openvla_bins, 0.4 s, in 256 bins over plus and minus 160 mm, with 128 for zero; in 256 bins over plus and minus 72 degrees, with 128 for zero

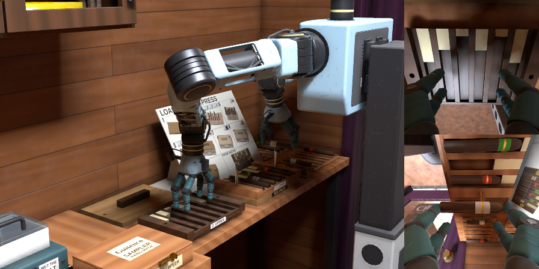R 262 19 1840, 20 87 45, -79 -12 59, 96, tips 19 -55 131, 19 57 131, -19 45 132, -19 -45 132. L -24 179 1526, 1 97 25, 60 -20 77, 86, tips 19 51 131, 19 -51 131, -19 -51 131, -19 52 131. Base. Camera 617, -1 -97 -25

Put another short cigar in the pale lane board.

118 176 125 130 128 129 186 128 127 128 128 131 127 128 132 128 128 125 128 128 128 127 128 128 128 197 128 128 128 128 128 128 128 128 128 128 128 128 128 128 128
